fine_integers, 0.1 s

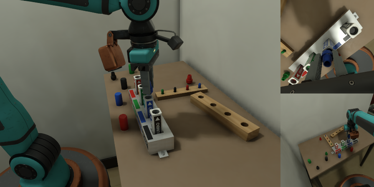R 456 -207 140, 1 0 -100, -64 -77 -1, 25. Camera 266 -667 402, 29 82 -49, 92 -38 -9
45563,-20747,13958,-29473,10738,-64,2536

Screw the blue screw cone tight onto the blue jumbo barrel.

45191,-20972,13626,-29595,10516,-34,2142
